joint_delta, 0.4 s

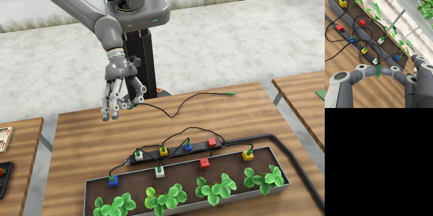R joints 87 65 76 136 58 -43 -36, 601 -125 1052, 72 3 -69, 43 -81 41, 5, tips 0 -16 157, 30 95 176, 0 12 160, -30 94 176. Torso joints 874. Base. Camera 1091 -137 1621, -61 15 -78, 30 95 -5

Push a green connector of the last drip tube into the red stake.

R409680520489354294735495t500517488i500500500m500471479r500501500 B500500500
